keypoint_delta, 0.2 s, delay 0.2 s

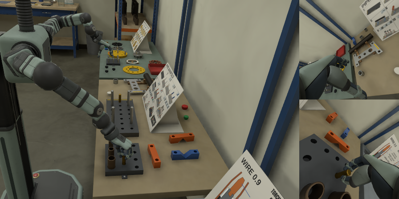R -51 737 863, 0 100 -1, 99 0 -12, 12, tips 12 26 104, 20 51 106, 5 50 106, -8 34 55. L -255 555 1660, 0 100 0, -83 0 -56, 81, tips 13 10 103, 18 -89 104, 3 -89 105, -11 -90 102. Base. Camera 808, 4 46 89, 100 -8 0

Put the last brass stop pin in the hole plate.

R500500500512500498489500501t501508498i499495499m500495499r500500499 L500500500500500500500500500 B500500500
